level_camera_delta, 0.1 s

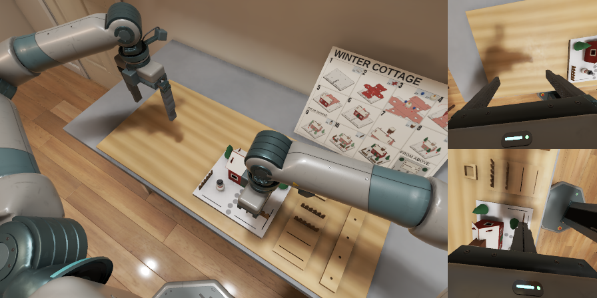R 70 647 235, 0 100 -1, -55 -1 -83, 1. L -222 581 532, 0 100 0, 83 0 -55, 128. Base. Camera 759, -2 84 54, 100 2 0

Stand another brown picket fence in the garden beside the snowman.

R429515531501500500499 L500500500 B500500500
